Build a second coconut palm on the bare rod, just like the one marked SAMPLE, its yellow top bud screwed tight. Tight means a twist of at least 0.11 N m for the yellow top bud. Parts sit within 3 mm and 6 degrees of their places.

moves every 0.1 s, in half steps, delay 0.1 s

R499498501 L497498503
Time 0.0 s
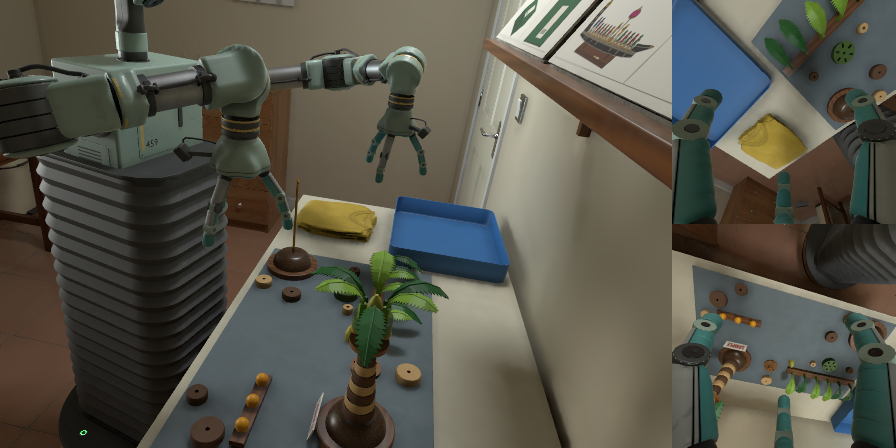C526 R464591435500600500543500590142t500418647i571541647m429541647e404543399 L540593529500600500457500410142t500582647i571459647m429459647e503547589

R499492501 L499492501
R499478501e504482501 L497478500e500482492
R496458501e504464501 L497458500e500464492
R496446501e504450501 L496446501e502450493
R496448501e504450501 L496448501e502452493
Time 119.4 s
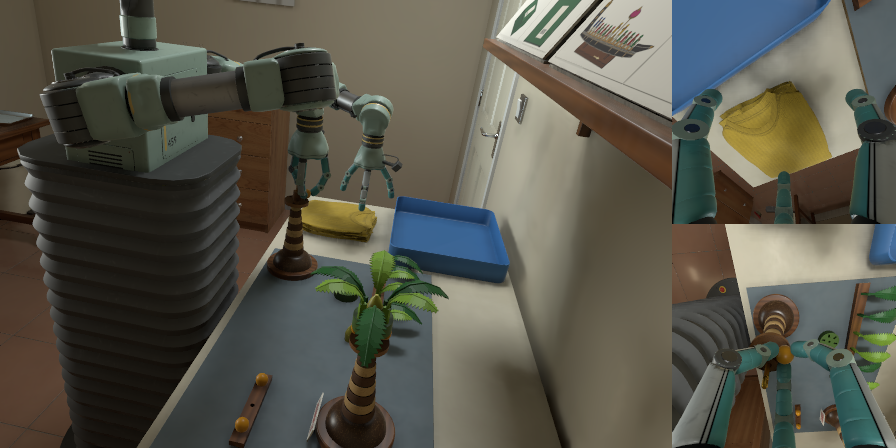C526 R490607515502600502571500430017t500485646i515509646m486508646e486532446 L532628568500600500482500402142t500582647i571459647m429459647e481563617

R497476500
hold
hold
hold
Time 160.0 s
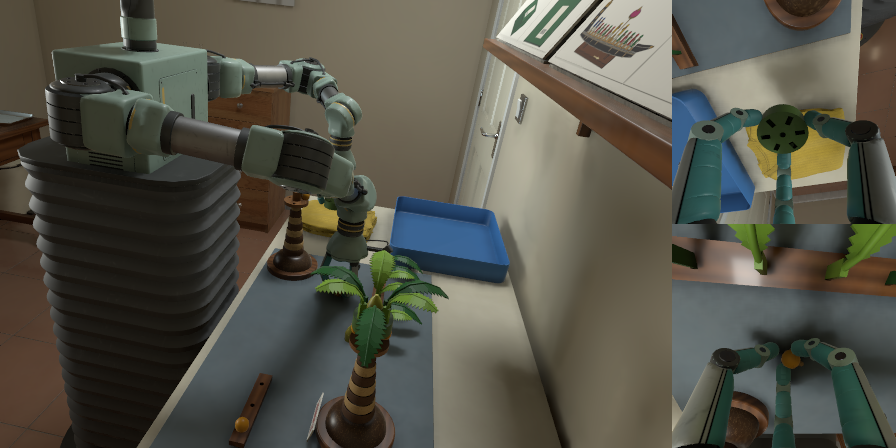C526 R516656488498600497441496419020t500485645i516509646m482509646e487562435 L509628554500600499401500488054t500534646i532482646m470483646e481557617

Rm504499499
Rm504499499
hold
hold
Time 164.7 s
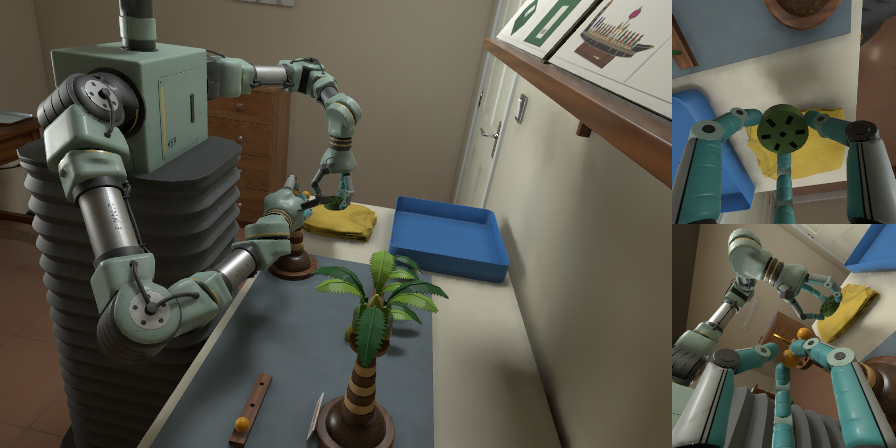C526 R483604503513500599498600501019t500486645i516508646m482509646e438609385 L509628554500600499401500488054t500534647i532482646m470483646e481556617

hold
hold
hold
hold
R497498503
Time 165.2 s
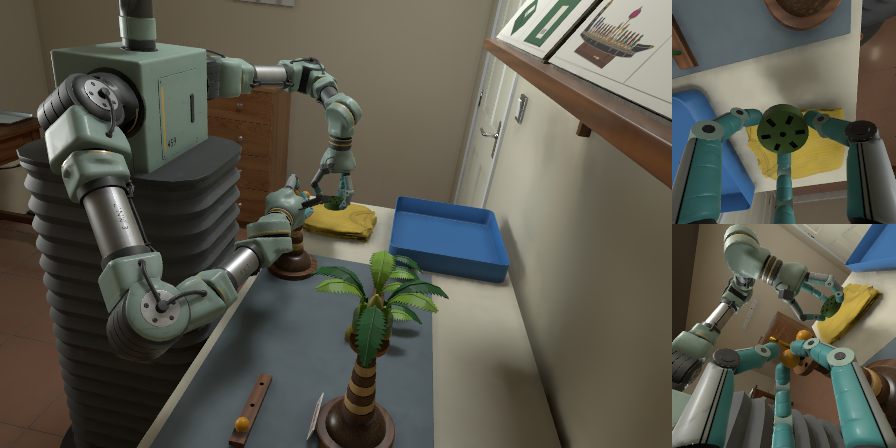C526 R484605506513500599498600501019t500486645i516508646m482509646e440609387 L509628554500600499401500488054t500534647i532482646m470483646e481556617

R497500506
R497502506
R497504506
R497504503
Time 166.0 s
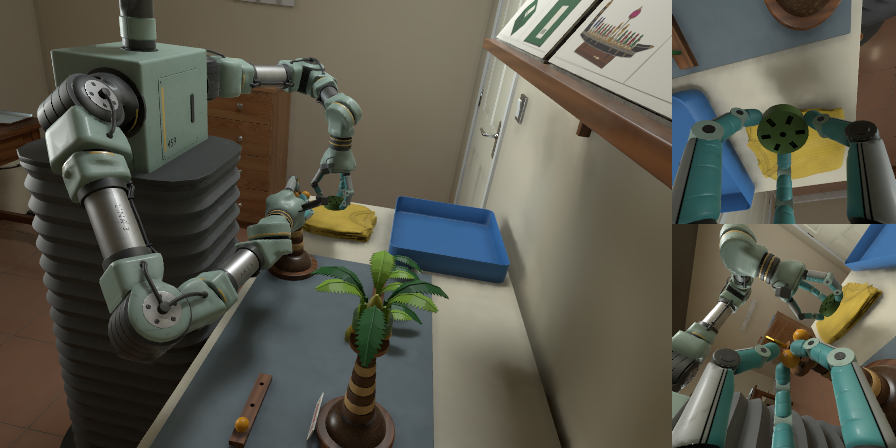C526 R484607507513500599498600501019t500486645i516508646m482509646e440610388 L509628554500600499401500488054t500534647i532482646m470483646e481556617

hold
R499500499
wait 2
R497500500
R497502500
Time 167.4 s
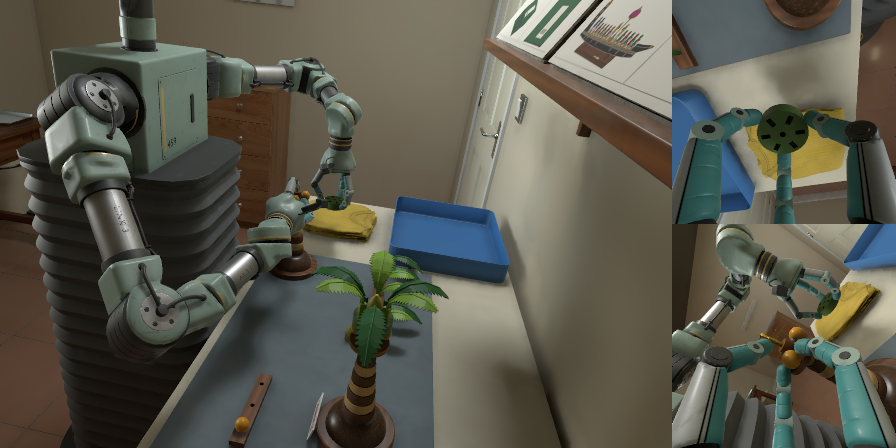C526 R484608507513500599498600501032t500476646i521512646m479512646e439612389 L509628554500600499401500488054t500534647i532482646m470483646e481556617

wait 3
Ri501501500
hold
R497498500
Ri501501501
hold
hold
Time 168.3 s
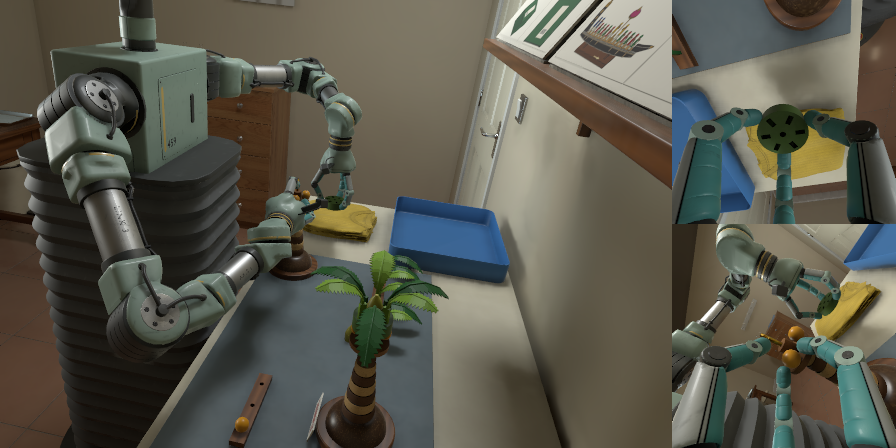C526 R484608507513500599498600501036t500474647i522513646m477513646e439612389 L509628554500600499401500488054t500534647i532482646m470483646e481556617

R495494480 L512498480501496499500t500494498i493504498m506503498
R491492456499500499500t500503500i497499500m503499500 L529498461
R488490422494500497500t500503499i495498498m503499499 L549498433501492499500
R486492394486500494500t500506497i491495496m508496497 L559496417500492500500m506504499
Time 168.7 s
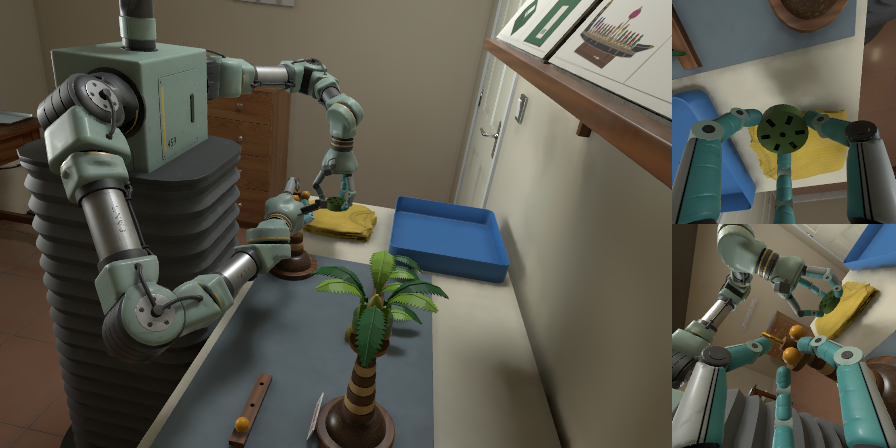C526 R483608504513500599498600500035t500475647i523513647m478513646e437611387 L511628551501600500401500487054t500534646i532482646m470483646e484557615

R486508371468498490500t500501500i499499500m501499500 L560496416500492500500
R485524358451496484500t500501500i499499500m501499500 L553496426500492500500
R486536354438492479500t500503500i496498499m503498499 L537496447
R486540354435490479500t500498501i501501501m498501501 L524496465500496497500
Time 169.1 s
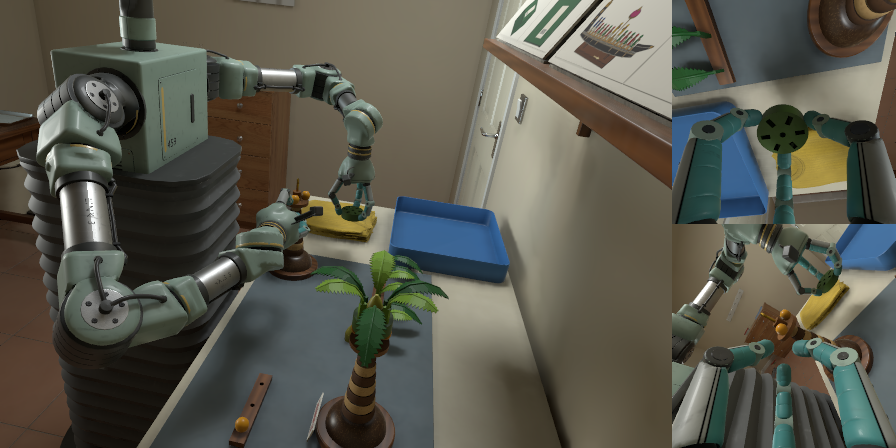C526 R481610483513516598504599484026t500478646i518510646m482510645e428599372 L522628537500600500402500482054t500534646i532482646m470483646e494557601

R486542357435488479500t500499501i503502501m498501501
R486542357434486481500t500498501i504502502m497502502 L504498496
R488542356434482484500
R489542354435480485500e478428477 L499498501
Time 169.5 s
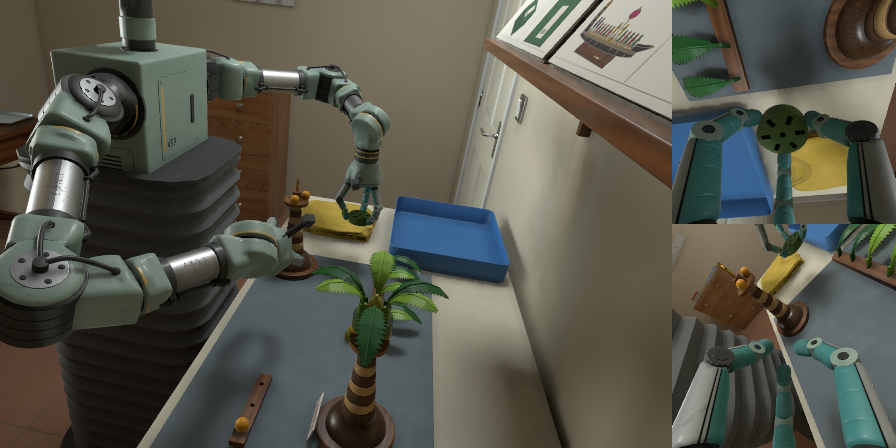C526 R479619457512551585518583448028t500478646i519511646m481511646e419581361 L525628533501600500402501480054t500534646i532482646m470483646e497557596

R489544354435478488500e480442483
R489544357434476489500
R489546357434474492500
R488546358435472494500
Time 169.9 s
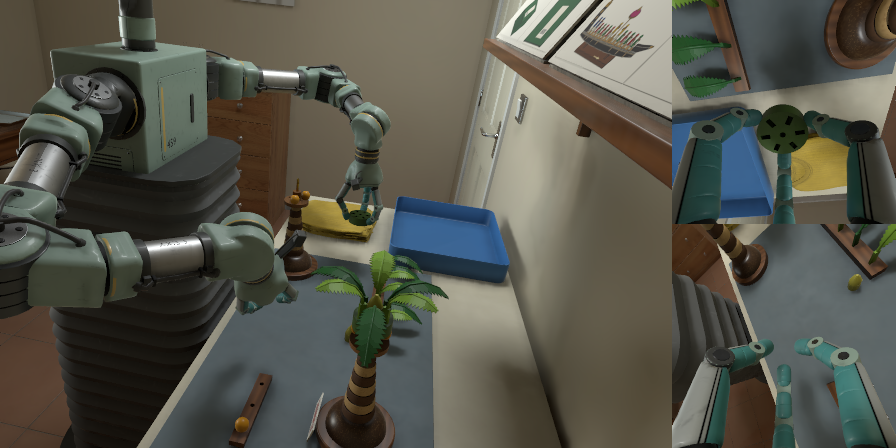C526 R477628430508579560533555423029t500478646i520511647m480512647e414569357 L526628533501600500402501480054t500534646i532482646m470483646e497557596

R488546358435472496500 Lm507503498
R489544363436472498500
R492542374442474501500
R493536392449476502500
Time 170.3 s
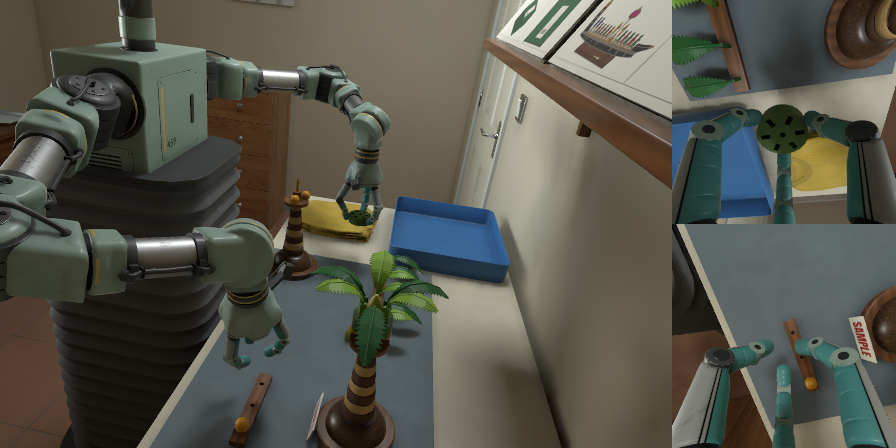C526 R475637403504596527548522415029t500478646i520511647m480512647e412565356 L525628533501600500402501480053t500534646i532482646m470483646e497557596

R494528422463480502500
R495516449475486502500
R498508475
R497502491493498501500
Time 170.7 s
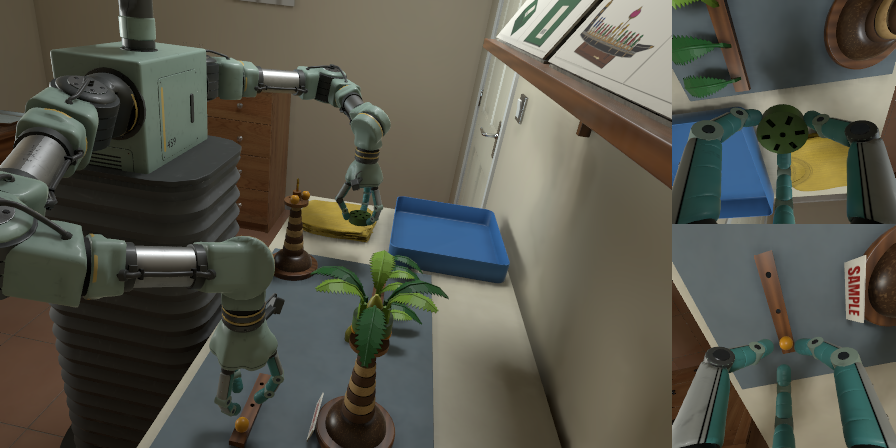C526 R474642386501600503559502419029t500478646i520511647m480512647e412565356 L526628533501600500402501480053t500534646i532482646m470483646e497557596

hold
hold
hold
hold
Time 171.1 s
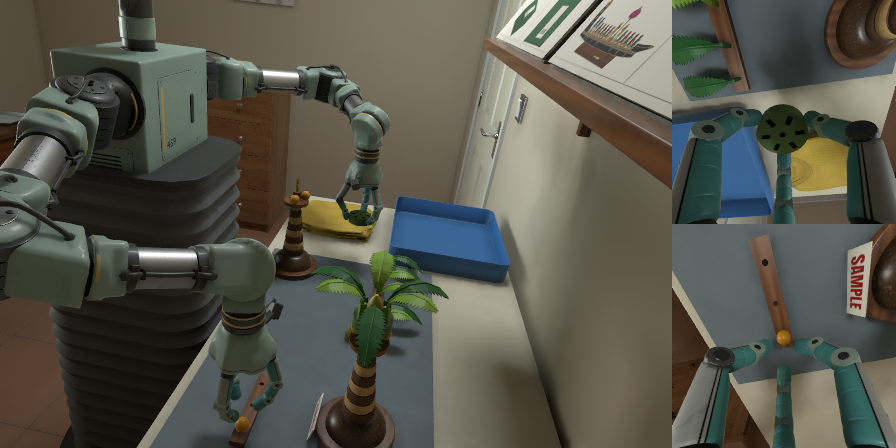C526 R474643385500600500559500419029t500478646i520511647m480512647e413565356 L526628533501600500402501480053t500534646i532482646m470483646e497557596

hold
R500496503 L499498504
R500496506
hold
L499498504
hold
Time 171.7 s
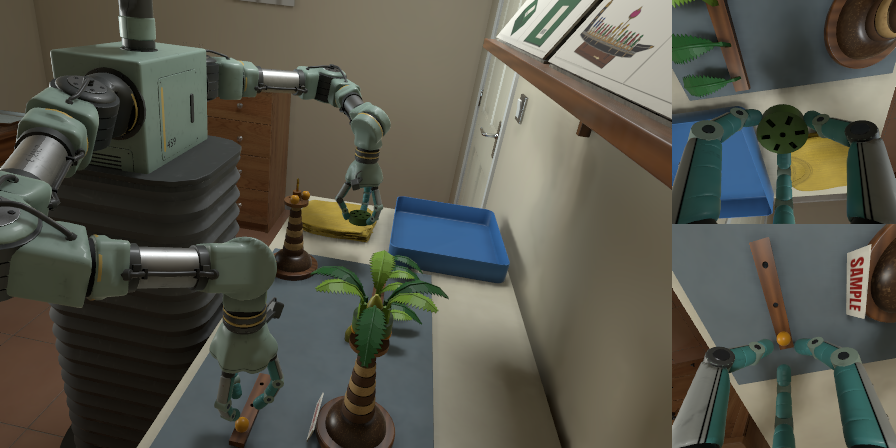C526 R475643385500600500559500419029t500478646i520511647m480512647e413565356 L526628533501600500402501480053t500534646i532482646m470483646e497557597

hold
hold
R497522500
R497546500
R496556501
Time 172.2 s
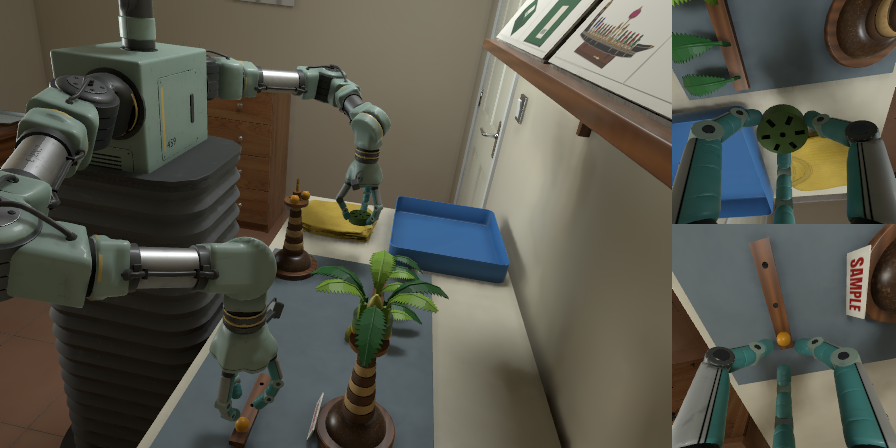C526 R475644385500600500559500419029t500478646i520511647m480512647e413565356 L526628533501600500402501480053t500534646i532482646m470483646e497557597

R499546501500500497500t500504500i496498500m504498500
R499528501t500505500i495497500m505497500
Rt500505500i495497500
R497502503500500500500t500505500i495497500m505497500
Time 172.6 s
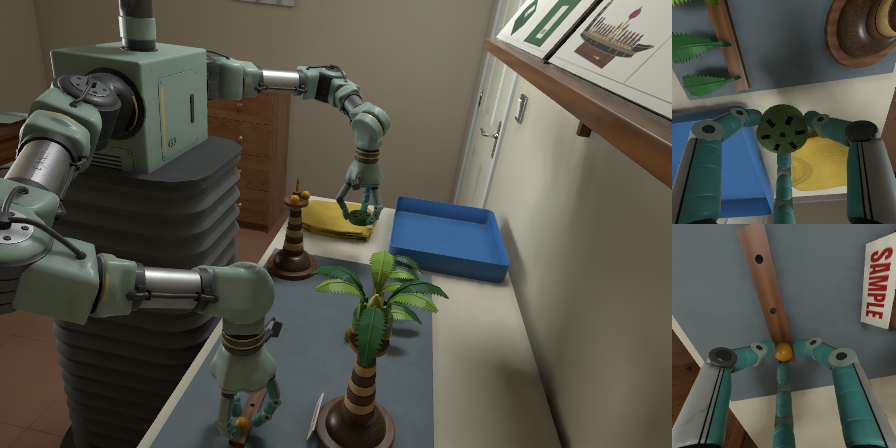C526 R474653385501600500559500419023t500481647i517510647m483510647e414569357 L526628533501600500402501480053t500534646i532482646m470483646e497557597

Rt500502499i496498498m503498498
Rt500505498i493496496m507496496
R497498500t500505497i492495495m508495495
Ri493496496m507496496
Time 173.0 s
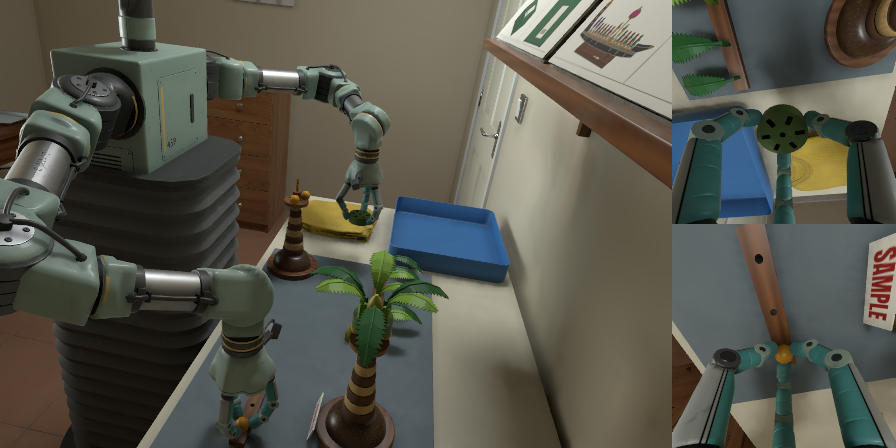C526 R474653385501600500559500419017t500483646i514508647m485508646e414569357 L526628533501600500402501480053t500534646i532482646m470483646e497557597

Rm507497497
R499496501
hold
hold
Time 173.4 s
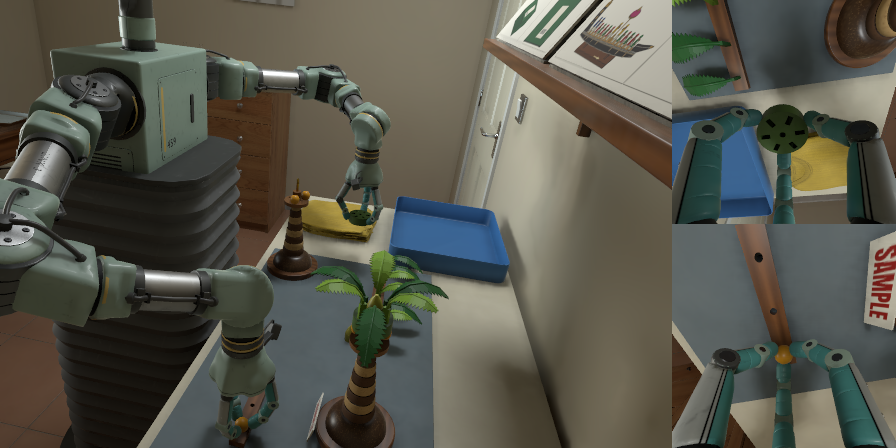C526 R474653385500600500559500419017t500484646i514508646m485508646e414569357 L526628533501600500402501480053t500534646i532482646m470483646e497557597

R499476504
R498456510
R497442528
R495444555
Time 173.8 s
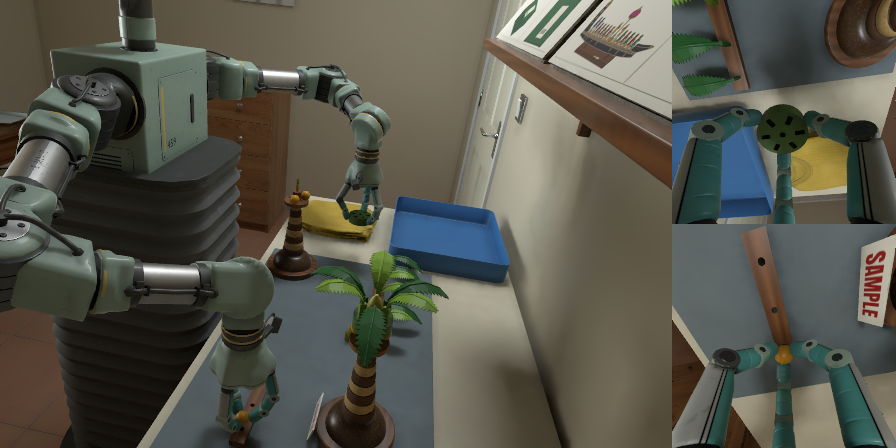C526 R474649386501600500559500419017t500484646i514508646m485508646e414568357 L526628533501600500402501480053t500534646i532482646m470483646e497557597

R493440588
R493436613500498500500
R493430627e573492518
R490430633e589490525
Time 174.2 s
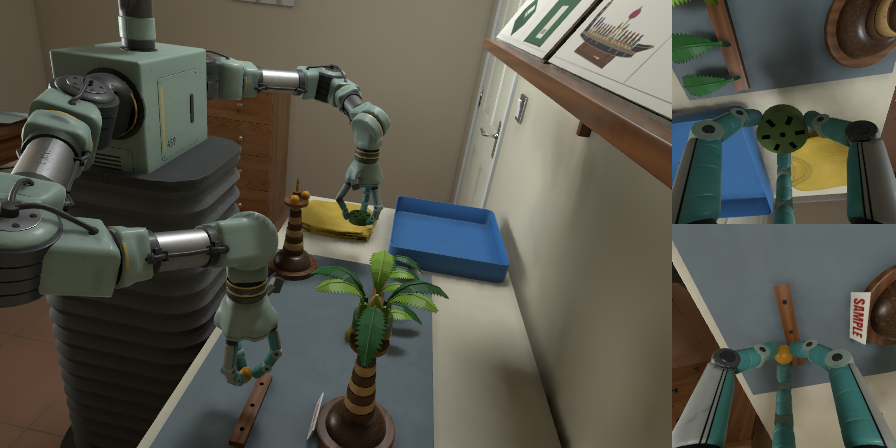C526 R473638401501600500560499420017t500484646i514508646m485508646e418566357 L526628533501600500402501480053t500534646i532482646m470483646e497557597

R490432633500498500500
R491434634501496501500
R493436636501494501500
R493436636501494501500
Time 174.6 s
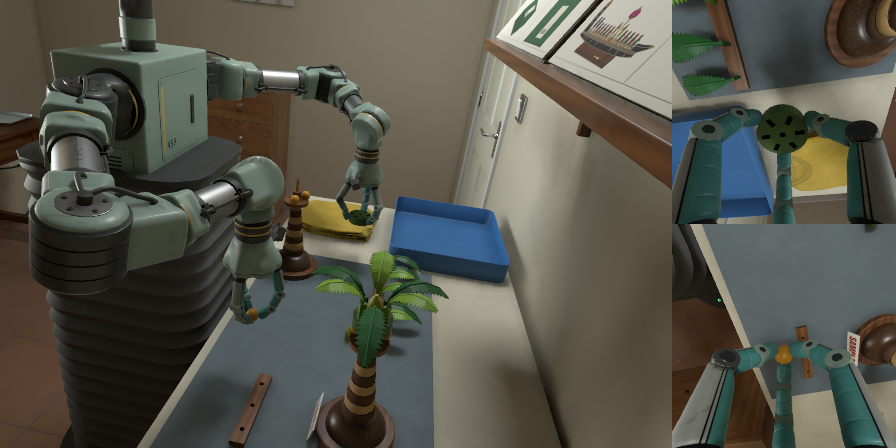C526 R472627425501600500561499421017t500484646i514508646m485508646e434565363 L526628533501600500402501480053t500534646i532482646m470483646e497557597

R493438636500494500500
R494440637500492500500
R493444639500492500500
R493444639501490501500
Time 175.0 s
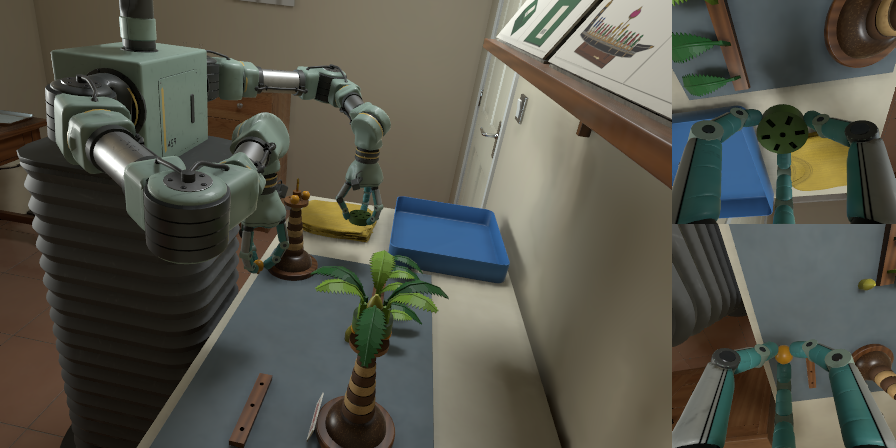C526 R471616449501600500564499423017t500484646i514508646m485508646e458562378 L526628533501600500402501480053t500534646i532482646m470483646e497557597

R494446637501490501500e603482637
R495446639501490501500e590480641 Li492504498
R495448639500490500500e577476651
R495450639500490500500e560468651 Le503508494
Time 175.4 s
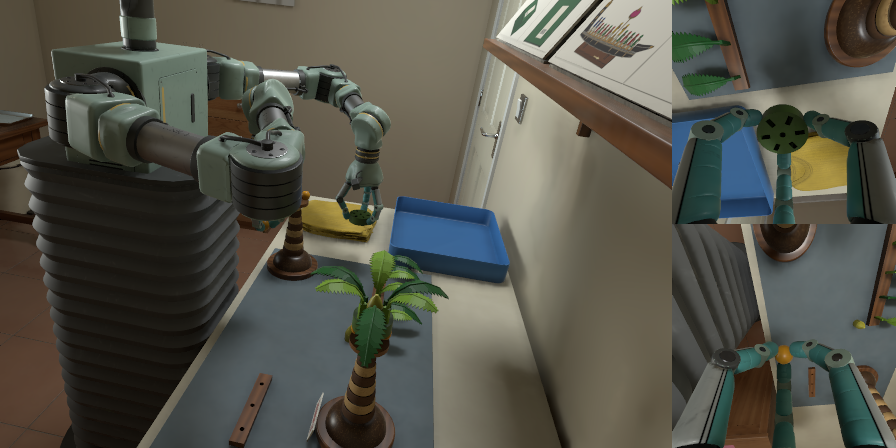C526 R471607473500600500569500427017t500484646i514508646m485508646e477558402 L526628533501600500402501480053t500534646i532482646m470483646e497557597

R498454639501488499500e546466648
R502458640501488499500e534468643
R511468637501488499500e522474632
R518480630503490500500e511482623
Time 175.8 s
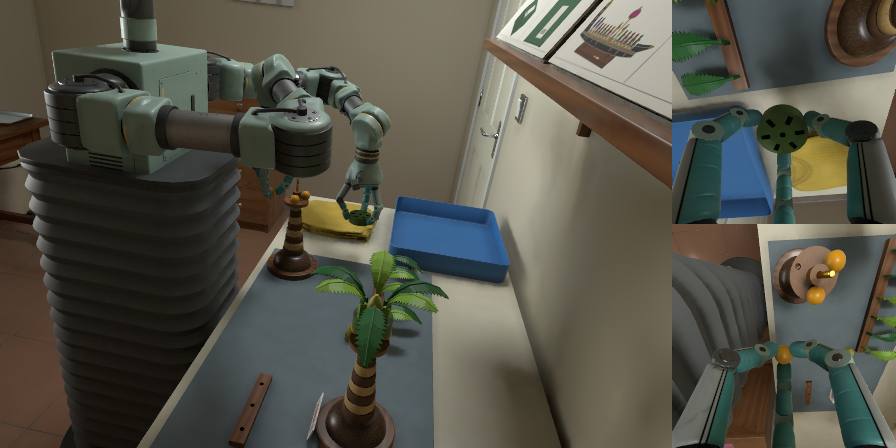C526 R471599499501600499574499432017t500484646i514508646m485508646e487552429 L526628534501600500402501480053t500534646i531482646m470483646e497558597

R528502606503492500500
R534522578501494499500
R535530544501496499500
R527528519
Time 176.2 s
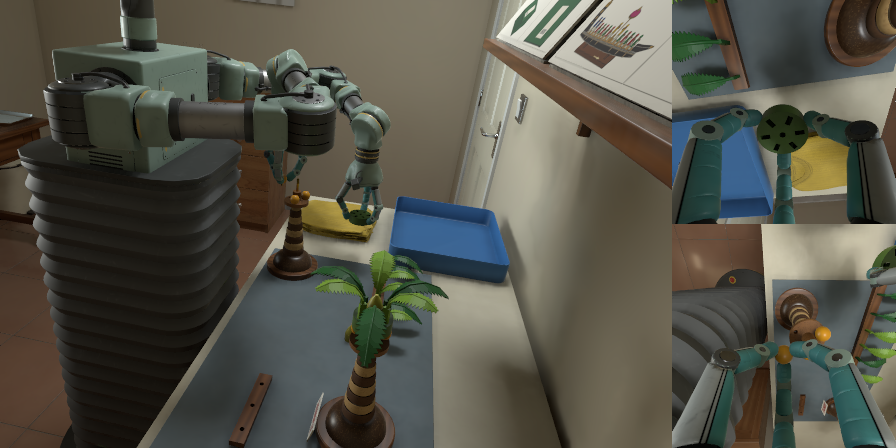C526 R476600517500600499577499436017t500484646i514508646m485508646e488550449 L526628534501600500402501480053t500534646i531482646m470483646e497558597

R514518503
Ri494497497m506496497
hold
hold
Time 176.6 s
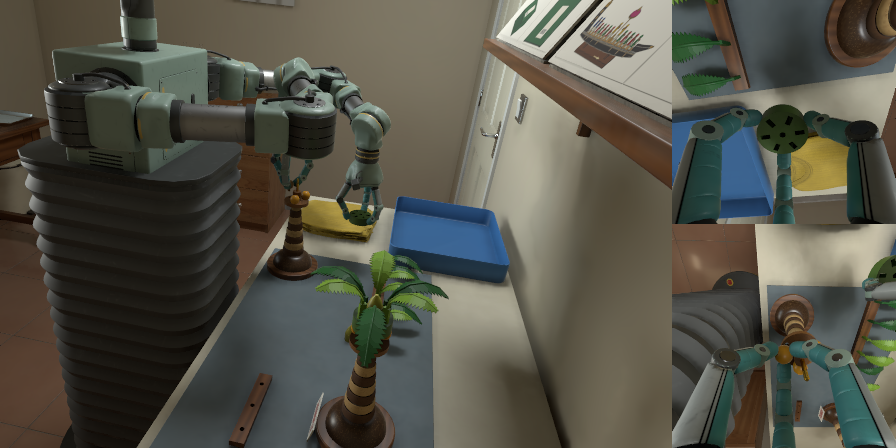C526 R479603519500600500577500436017t500484646i514508646m485508646e488552450 L526628533501600500402501480053t500534646i531482646m470483646e497558597

hold
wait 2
R496498496
hold
R496498496
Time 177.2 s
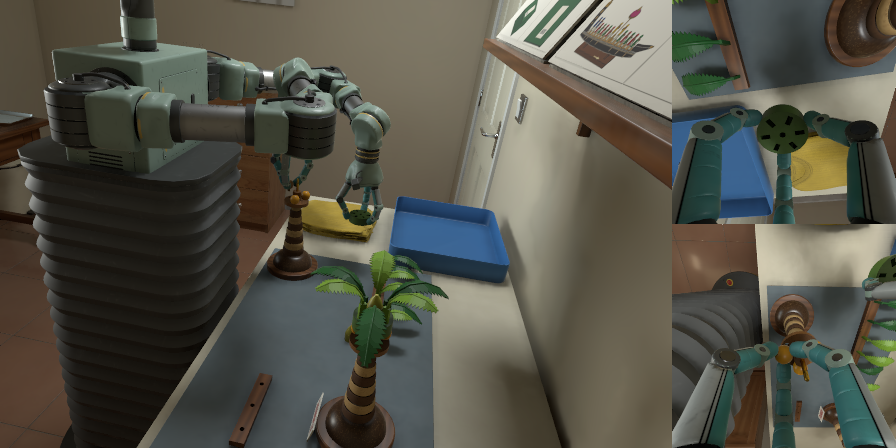C526 R479603519501600500577500436017t500484646i514508646m485508646e488552450 L526628534501600500402501480053t500534646i531482646m470483646e497558597

hold
hold
hold
R502506493
R504514490
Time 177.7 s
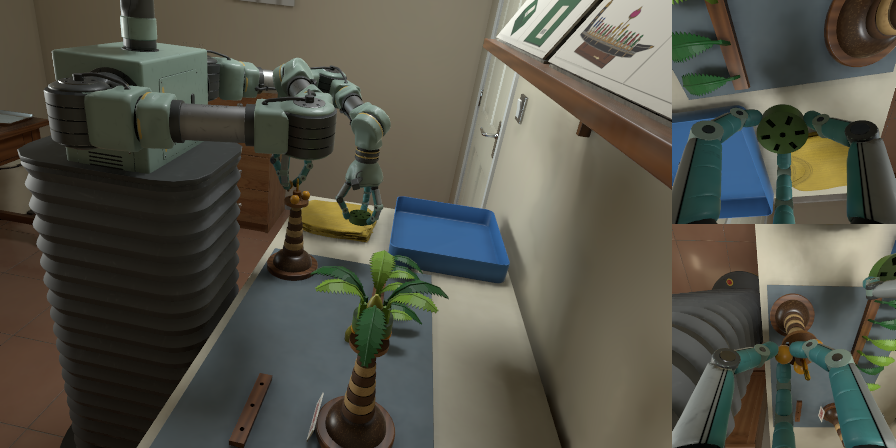C526 R479604519501600500577500436017t500484646i514508646m485508646e488552450 L526628534501600500402501480053t500534646i531482646m470483646e497558597

R504518490
R502514493
R500510497
R497508500
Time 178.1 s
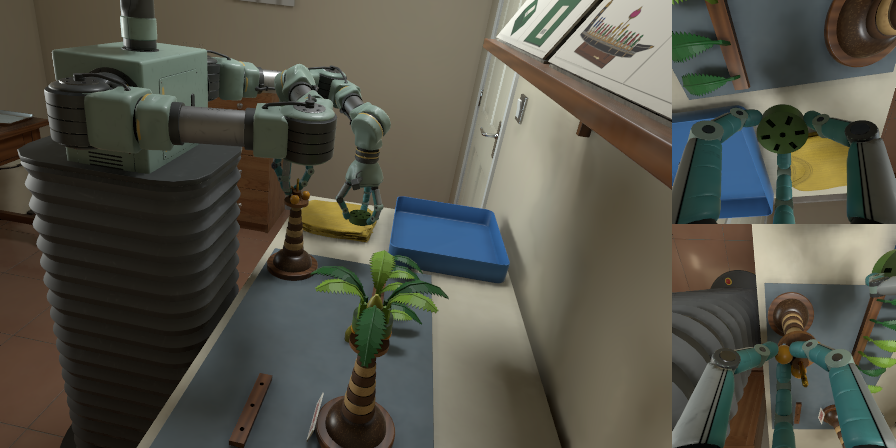C526 R480607517500600500577500436017t500484646i514508646m485508646e488554448 L526628533501600500402501480053t500534646i531482646m470483646e497558597

hold
hold
R497498497
hold
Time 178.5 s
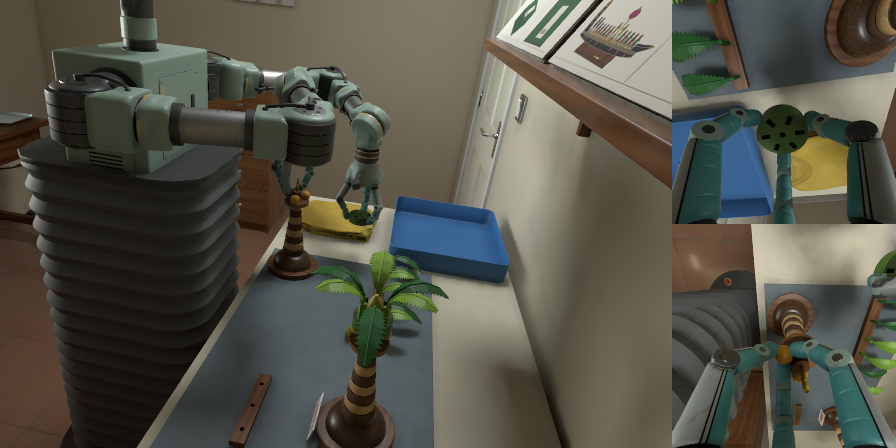C526 R480608518501600500577500436017t500484646i514508646m485508646e488555448 L526628534501600500402501480053t500534646i531482646m470483646e497558597

hold
R497500497
R496502499t500504498i496498498m505497498
Rt500501499i498499499m502499499
Rt500499500i501500500m499500500
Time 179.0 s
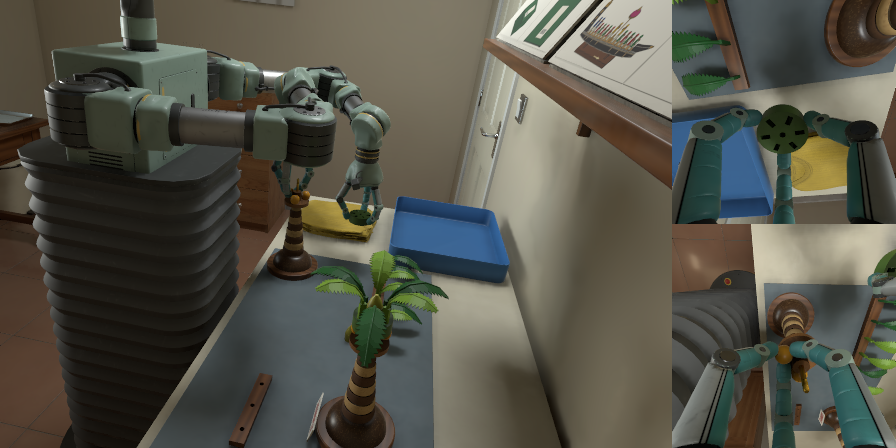C526 R480608517501600500577500436017t500484646i514508646m485508646e488555448 L526628534501600500402501480053t500534646i531482646m470483646e497558597

R497498497t500498500i502501500m498501500
Rt500497500i502501500m498501500
Ri502501500
Ri502501500m499501500 Lt500495499m507502498
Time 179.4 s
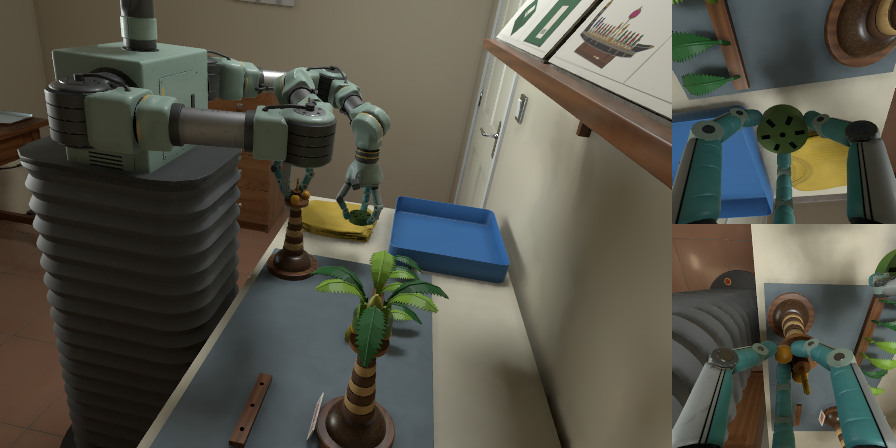C526 R480608517501600500577500436021t500481646i516509646m483509646e488555448 L526628534501600500402501480053t500534646i531482646m470483646e497558597

Rt500499500i502501500m499501500
hold
Ri501501500 Li493505499
Rt500499500
hold
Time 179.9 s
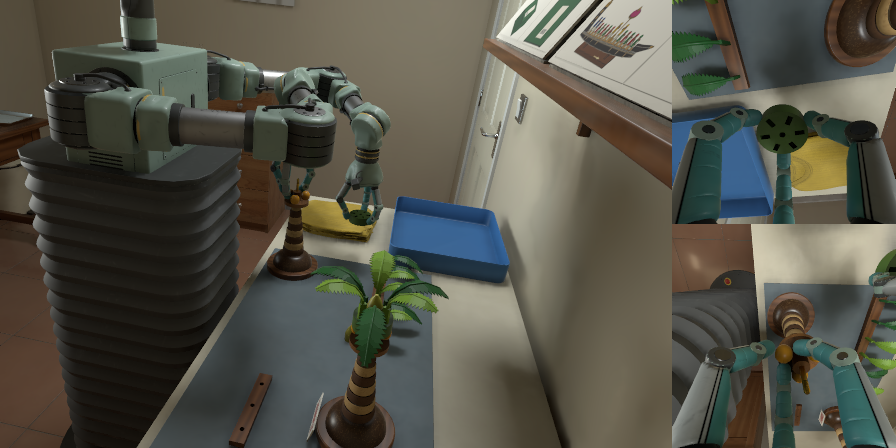C526 R480608517501600500577500436025t500480646i518510646m482510646e488555448 L526628534501600500402501480054t500534646i532482646m470482646e497558597

hold
R494470500 Lt500496499i493503498
R494442500t500497500i502501500m497502500e500470503
R494412497500508500500 Lt500497499i494503499m505503499
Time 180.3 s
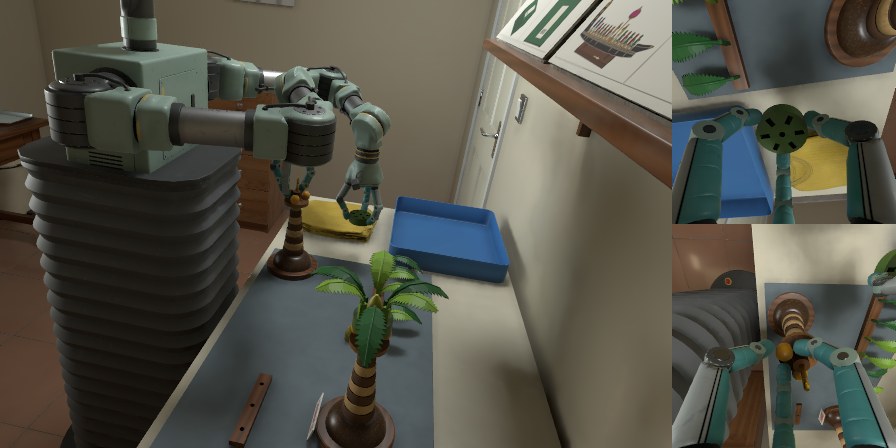C526 R480606517501600500577500436026t500479646i518511646m482510646e488554448 L526628534501600500402501480054t500534646i532482647m471482646e497558597

R497406489499518499500
R507422468499534499500
R519452442497550497500 Li494503498
R534492411497570497500
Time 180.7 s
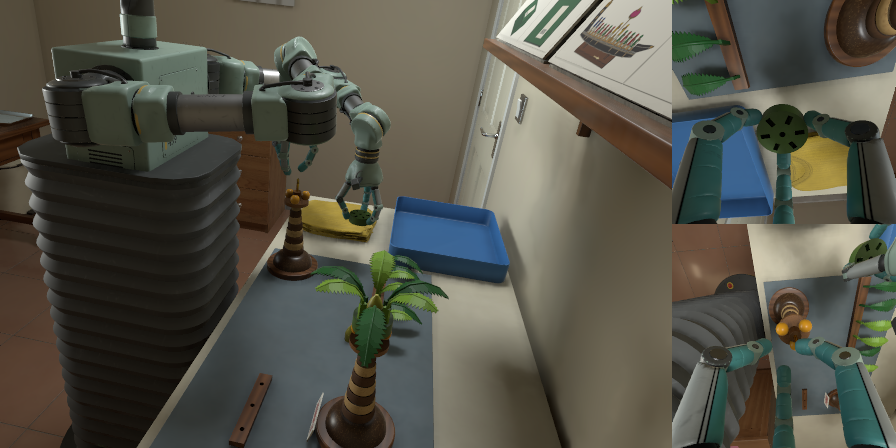C526 R481592514501600499568499427032t500476646i520512646m479512646e488545447 L526628534501600500402501480054t500534646i532482647m470482646e497558597

R545526389496584496500e494534402 L496494496
R550554379494588494500e490558392 L487478490501504501500m505502499
R551570380496586493500 L473456484501510501500
R551576383496582493500 L451426472500520500500
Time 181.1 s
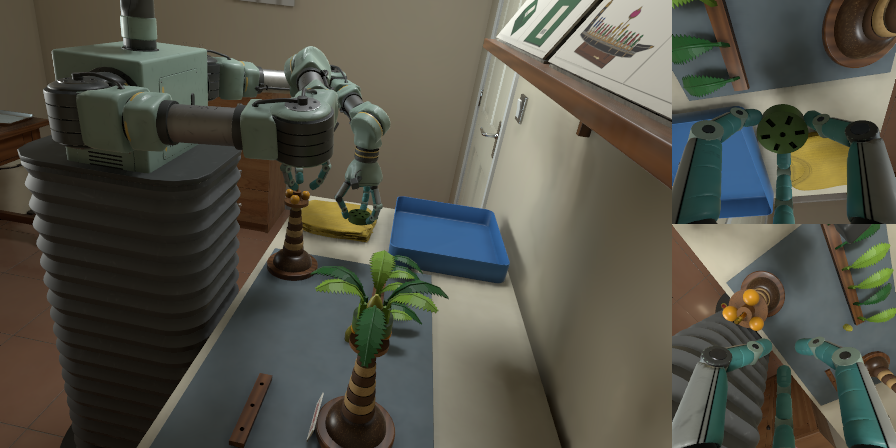C526 R489597495503600496525495403032t500476646i520512646m479512646e487549431 L525626533500600501402500481054t500534646i532482646m470482646e497558597

R550582385497578491500 L427406465500528500500
R550586387497574491500 L407394459500532500500
R552588390499570490500 L397390458500534500500
R557590395497564491500e461558429 L393394459500532500500
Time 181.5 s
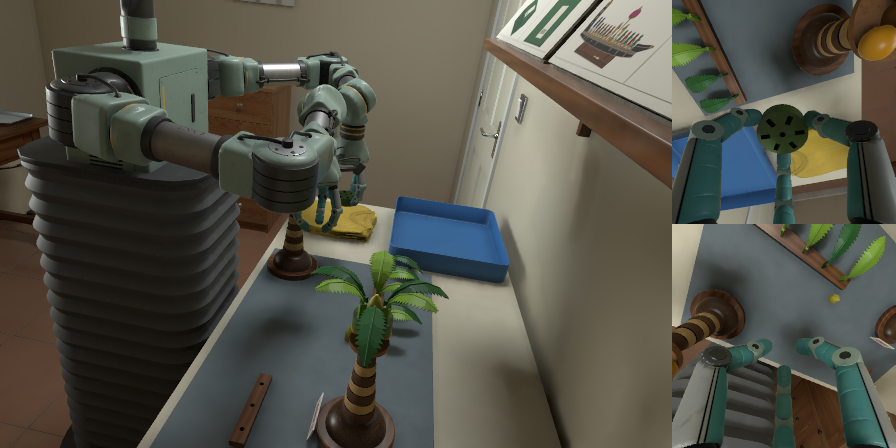C526 R499612475504600493476494403032t500476646i520512646m479512646e482560414 L512610527501600500400501498054t500534646i532482646m470482646e497549596

R558594399499558493500e461552437 L396400462501528501500
R559598406499548493500e465544450 L408418469501524501500
R561598413499538493500e469546463 L425438475500522503500
R556592429500526494500e476546478 L449464480500520503500
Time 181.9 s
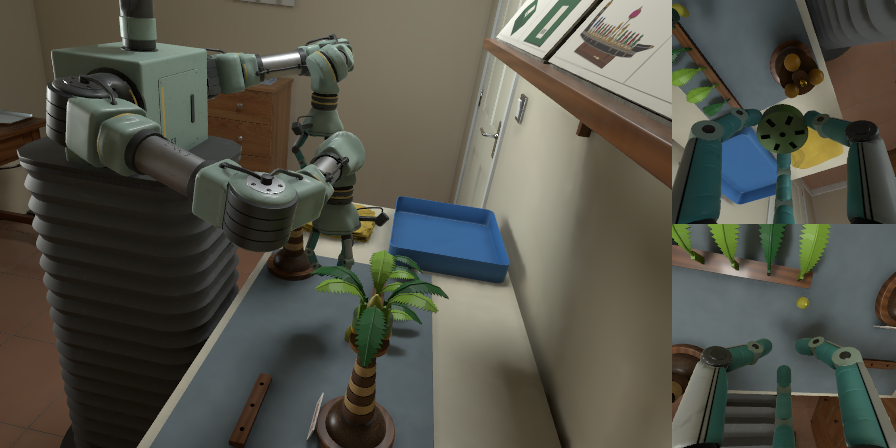C526 R510629458505599490445495417032t500476646i520512646m479512646e476570402 L495594520501600500401501515054t500534646i532482646m470482646e498538591

R549580444500516497500e482544490 L471484484500516503500
R536560462500508497500
R523540478 L494498497
R513518490
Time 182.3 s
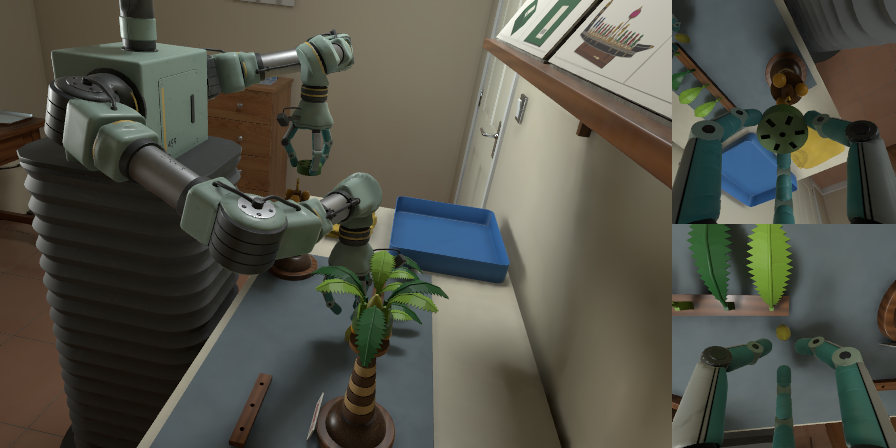C526 R518643448506599490436496423032t500476646i520512646m479512646e472577399 L490591518500600500403500524054t500534646i532482646m470482646e499535587

hold
hold
hold
hold
R497498500
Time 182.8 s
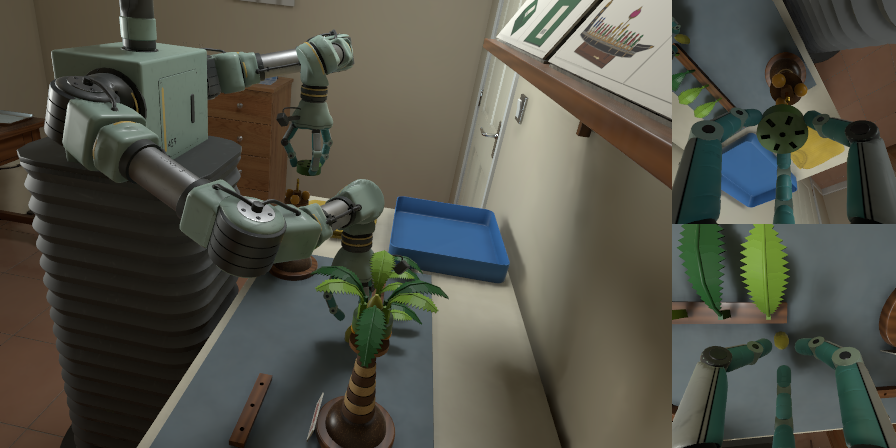C526 R520645447506599490436496423032t500476646i520512646m479512646e472579399 L490591518500600500403500524054t500534646i532482646m470482646e499535587

hold
R497498503 L497498497
hold
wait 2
L482500490
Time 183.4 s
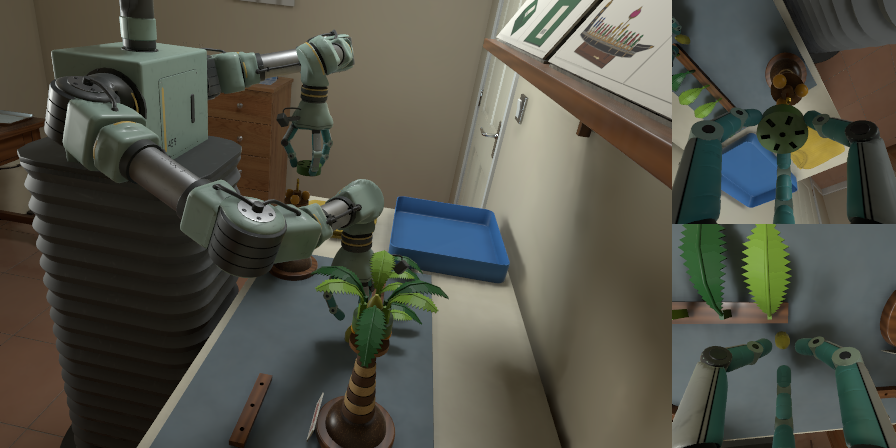C526 R520645448507599490436496423032t500476646i520512646m479512646e472579399 L490591518500600500403500524054t500534646i532482646m470482646e500535587

L468504481
L462508478
L469510483
L482510490
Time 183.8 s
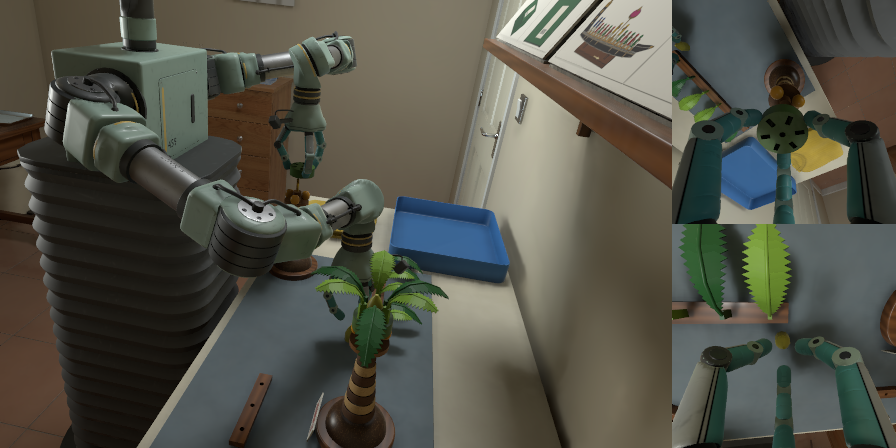C526 R520645448507599490436496423032t500476646i520512646m479512646e472579399 L486592515500600500403500523054t500534646i532482646m470482646e501536583

L490510496
L496512499
L497514500
L497526500
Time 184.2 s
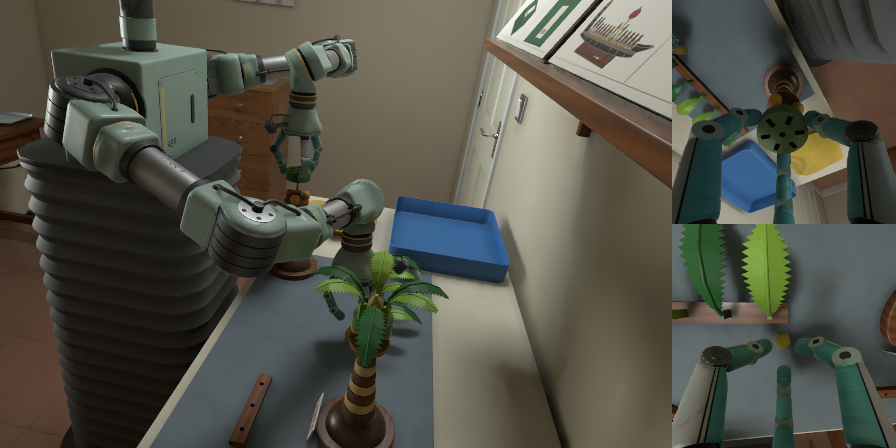C526 R520645448507599490436496423032t500476646i520512646m479512646e472579399 L484595514500600500403500524054t500534646i532482646m470482646e502537581

L497538500
L497538500
L497528500t500498500i496502500m504502499
L497516500t500499500i499500500m501501500
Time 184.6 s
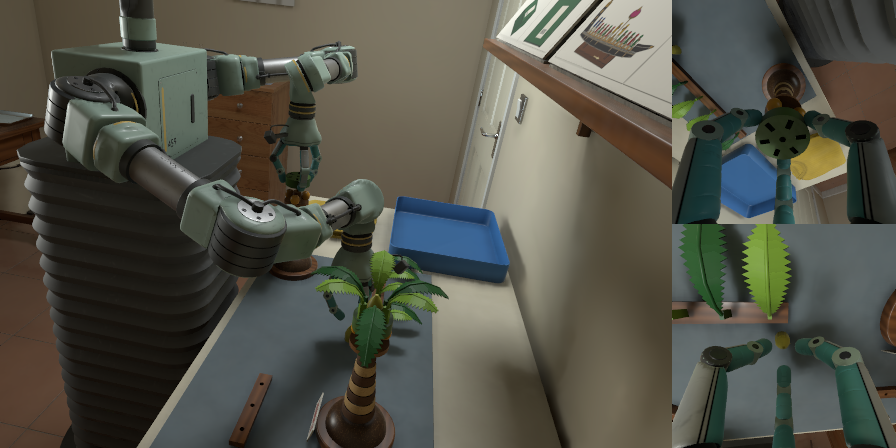C526 R520645448507599490436496423032t500476646i520512646m479512646e472579399 L484601514500600500403500524054t500534646i531482646m470482646e503541581

L497506500t500501500i501499500m499500500
Lt500502500i502499500m498499500
Lt500503500i503498500m497498500
Lt500504500i504498500m497498500
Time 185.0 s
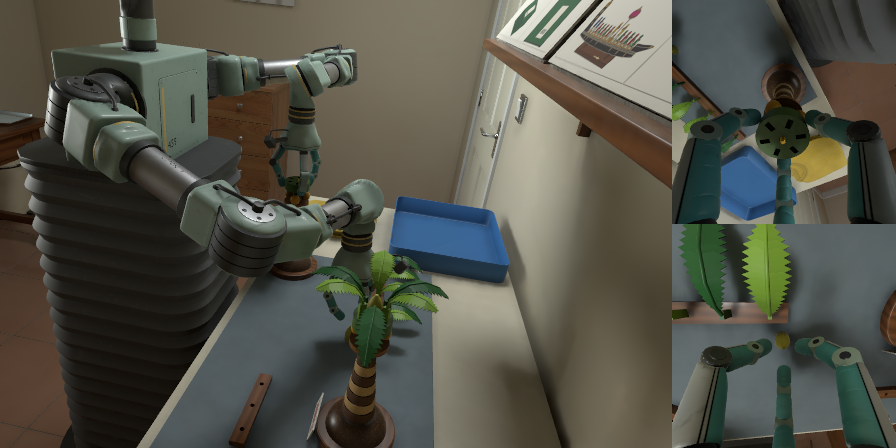C526 R520645448507599490436496423032t500476646i520512646m479512646e472579399 L484603514500600500403500524058t500536646i533481646m468482647e503543581

Lt500504500i502499500m497498500
Lt500503500
Lt500502500
hold
Lt500501500i501500500
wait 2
